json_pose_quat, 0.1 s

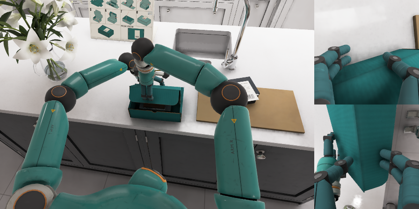R 528 43 178, 15 0 -99, -99 1 -15, 50, tips 0 -34 145, 12 33 147, -12 33 147. L 670 48 56, 30 -41 -86, -26 -91 33, 61, tips 0 40 146, 12 -38 147, -12 -38 147. Base. Camera -23 -97 824, 59 12 -80, 14 -99 -5
{"right": {"position": [0.528, 0.043, 0.178], "rotation": [0.054, -0.703, 0.707, -0.053], "gripper": 0.050, "thumb": [0.000, -0.034, 0.145], "index": [0.012, 0.033, 0.147], "middle": [-0.012, 0.033, 0.147]}, "left": {"position": [0.670, 0.048, 0.056], "rotation": [0.193, 0.960, -0.101, 0.175], "gripper": 0.061, "thumb": [0.000, 0.040, 0.146], "index": [0.012, -0.038, 0.147], "middle": [-0.012, -0.038, 0.147]}, "base": [0.000, 0.000, 0.000]}

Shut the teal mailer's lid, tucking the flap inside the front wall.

{"right": {"position": [0.532, 0.043, 0.163], "rotation": [0.089, -0.700, 0.704, -0.086], "index": [0.012, 0.033, 0.146], "middle": [-0.012, 0.033, 0.146]}, "left": {"gripper": 0.060, "thumb": [0.000, 0.039, 0.146], "index": [0.012, -0.038, 0.146]}}
